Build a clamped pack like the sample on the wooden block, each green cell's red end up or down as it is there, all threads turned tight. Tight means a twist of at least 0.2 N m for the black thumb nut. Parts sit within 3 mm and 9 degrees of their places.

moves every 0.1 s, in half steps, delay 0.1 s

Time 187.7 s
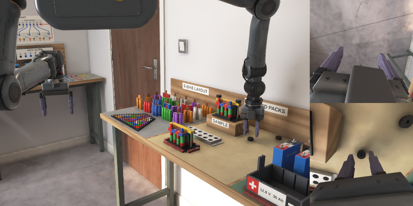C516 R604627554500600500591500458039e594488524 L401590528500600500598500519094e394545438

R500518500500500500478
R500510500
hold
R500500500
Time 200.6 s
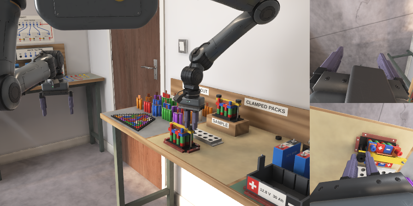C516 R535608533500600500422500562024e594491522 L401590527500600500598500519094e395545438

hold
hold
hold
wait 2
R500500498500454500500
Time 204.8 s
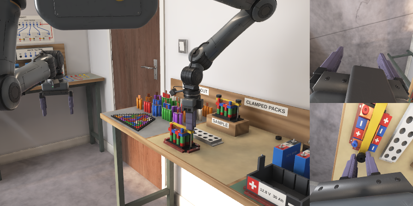C516 R535608533500600500560500580025e593489526 L401590527500600500598500519094e394545438

R500500502500608500500
R500500502500608500500
R500500502500608500500
R498500502500608500500e500500504
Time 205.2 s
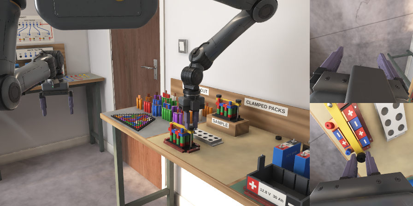C516 R535608533500600500600500509025e594489525 L401590527500600500598500519094e395545438

R498500502500608500500
R498500502500608500500
R498500502500610500500
R500500502500610500500
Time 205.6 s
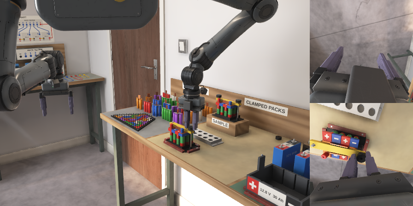C516 R535608533500600500574500433025e594489525 L401590527500600500598500519094e395545438

R500500502500608500500
R498500502500608500500
R498500502500608500500
R498500502500608500500
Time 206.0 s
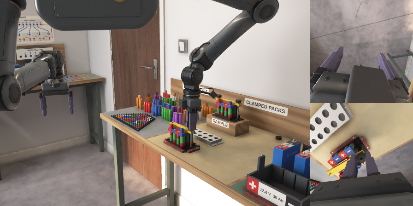C516 R535608533500600500500500400025e594490523 L401590527500600500598500519094e395545438

R498500502500608500500
R500500502500608500500e498500504
R500500502500608500500
R500500502500608500500
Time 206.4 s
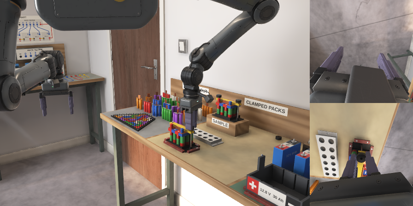C516 R535608533500600500426500433025e594490523 L401589527500600500598500519094e395545438

R500500502500608500500
R500500502500608500500
R500500502500608500500
R500500502500608500500
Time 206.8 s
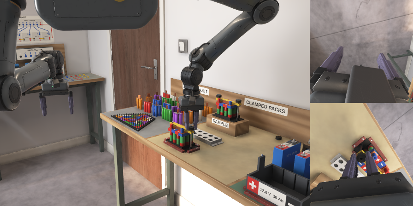C516 R535608533500600500400500510025e594491522 L401590527500600500598500519094e395545438

R500500502500600500510
R500500502500562500508
R500500502500522500500
hold
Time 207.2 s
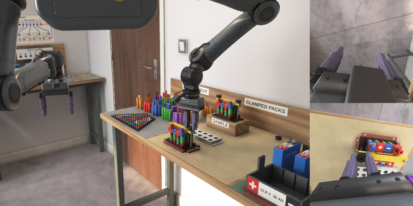C516 R535608533500600500422500563025e594491522 L401590527500600500598500519094e395545438

hold
hold
hold
hold
R500500500500454500500
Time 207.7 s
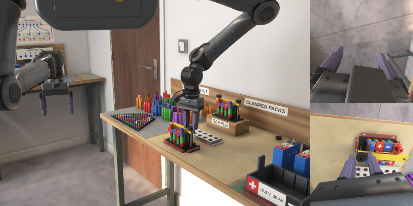C516 R535608533500600500423500563033e594491522 L401590528500600500598500519094e395545438

R500500500500408500500
R500500500500394500500e499494508
R500500500500392500500
R500500502500392500500
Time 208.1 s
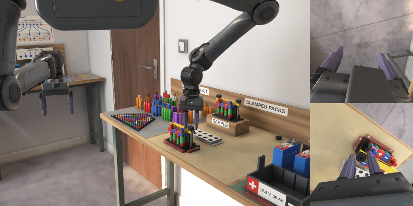C516 R535608533500600500400500503033e594490523 L401589528500600500598500519094e395545438

R500500498500392500500
R500500498500392500500
R500500500500392500500
R500500500500392500500
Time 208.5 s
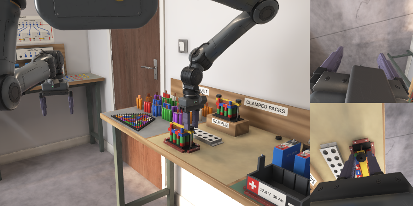C516 R535608533500600500431500428033e594490523 L401590528500600500598500519094e394545438

R500500500500392500500
R500500500500392500500
R500500500500392500500e499494510
R500500500500392500500
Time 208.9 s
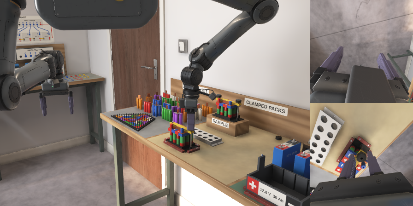C516 R535608533500600500507500400033e594490524 L401590528500600500598500519094e394545438

R500498502500392500500
R500500500500392500500
R500500500500392500500
R500500500500392500500
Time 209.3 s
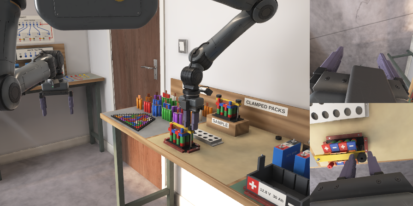C516 R535608533500600500578500438033e594489525 L401590528500600500598500519094e395545438

R500500500500390500500
R500500500500392500500
R500500500500392500500
R500498500500392500500
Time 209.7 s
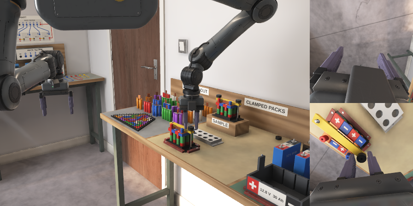C516 R535608533500600500599500516033e594489525 L401590528500600500598500519094e395545438

R500498500500392500500e499494508
R500500500500392500500
R500500500500392500500
R500500498500392500500
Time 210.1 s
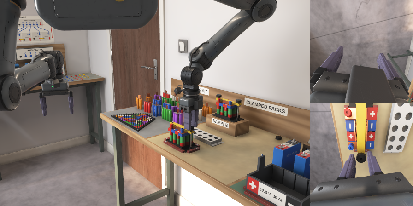C516 R535608533500600500554500584033e593488527 L401590528500600500598500519094e395545438

R500500500500392500484
R500500500500392500500
R500500500498400500500
R502500500500438500500
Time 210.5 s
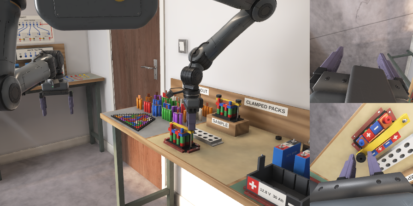C516 R535608533500600500475500597029e593488527 L401590528500600500598500519094e395545438

R500500502500486500500
R500500502500542500500
R500500502500588500500
R500500502500606500500e500498502
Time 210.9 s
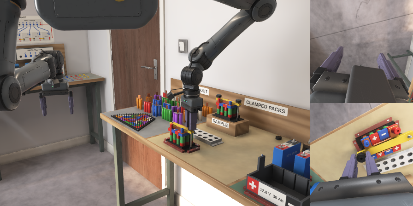C516 R535608533500600500481500598025e593488526 L401590527500600500598500519094e395545438

R500500502500608500500
R500500502500608500500
R500500500500608500500
R500500500500608500500
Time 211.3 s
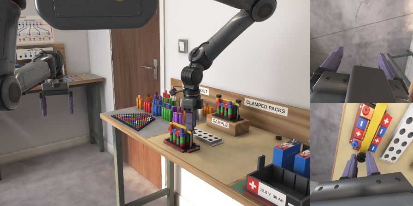C516 R535608533500600500560500580025e593489526 L401590527500600500598500519094e395545438

R500500500500608500500
R500500500500608500500
R500500500500608500500
R500500500500610500500
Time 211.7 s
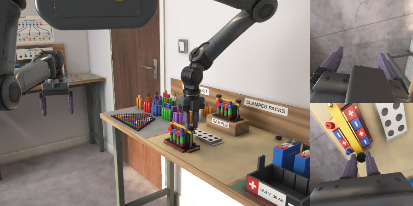C516 R535608533500600500599500510025e594489525 L401590528500600500598500519094e395545438

R498500500500610500500e500500502
R498500500500608500500
R498500500500608500500
R498500500500608500500
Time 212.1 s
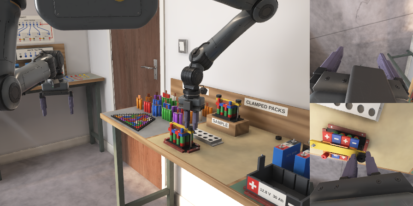C516 R535608533500600500574500433025e594489524 L401590527500600500598500519094e395545438

R498500502500608500500
R498500502500608500500
R500500502500608500500
R498500502500608500500
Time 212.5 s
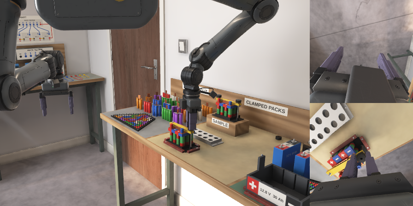C516 R535608533500600500500500400025e594490523 L401590527500600500598500519094e395545438

R498500502500608500500e500500504
R500500504500608500500
R500500504500608500500
R498500504500608500500
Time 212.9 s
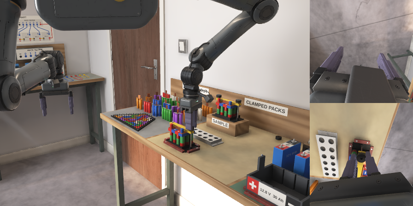C516 R535608533500600500426500432025e594490523 L401590527500600500598500519094e395545438

R498500504502608500500
R500500504502608500500
R500500504502608500500
R500502504502610500500
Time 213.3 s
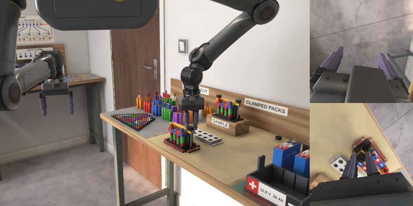C516 R535608532500600500400500509025e594491522 L401590527500600500598500519094e395545438

R500502504500602500510
R500500504500562500508
R500500504502520500500
hold
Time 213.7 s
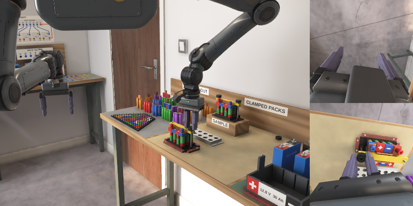C516 R535608533500600500422500563029e594491522 L401590527500600500598500519094e395545438

hold
hold
hold
hold
R500490498
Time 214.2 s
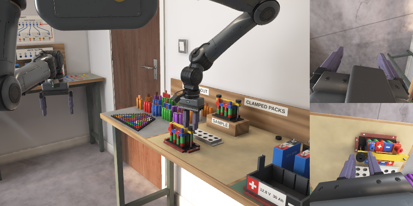C516 R535608533500600500422500563033e594491522 L401590528500600500598500519094e395545438

R506478501500502500506
R533476509500504500500
R563482514500504500500
R591494519500506500500
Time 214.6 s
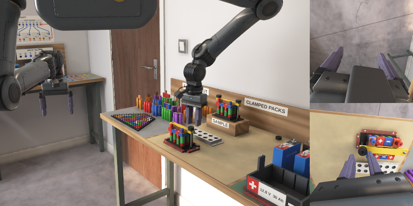C516 R542604535500600500424500565039e597483519 L401589528500600500598500519094e395545438

R606508524500508500500
R612518525500510500500
R612524525500510500500
R614526525500508500500
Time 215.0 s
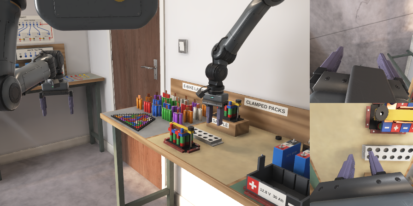C516 R566607540500600500428500570039e600474515 L401590528500600500598500519094e395545438

R614526525500508500500
R612524525500508500500
R612526525500510500500
R612526525500510498500
